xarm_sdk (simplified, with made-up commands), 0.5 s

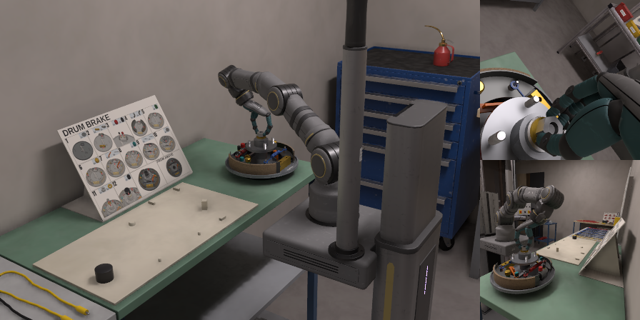R 462 -250 1005, 0 0 -100, -98 -19 0, 17, tips 15 23 104, 20 53 105, 6 54 106. Base. Camera -597 1320 1689, 55 -74 -38, -81 -58 -3
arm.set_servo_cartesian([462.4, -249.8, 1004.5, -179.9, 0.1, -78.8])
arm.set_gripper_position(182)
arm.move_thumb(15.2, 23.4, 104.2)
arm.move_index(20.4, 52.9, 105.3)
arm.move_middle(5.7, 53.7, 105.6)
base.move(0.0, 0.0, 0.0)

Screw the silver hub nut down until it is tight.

arm.set_servo_cartesian([462.1, -247.1, 1005.3, -179.9, 0.3, -78.4])
arm.set_gripper_position(264)
arm.move_thumb(15.0, 18.4, 104.5)
arm.move_index(21.0, 58.3, 105.6)
arm.move_middle(5.6, 58.5, 105.8)
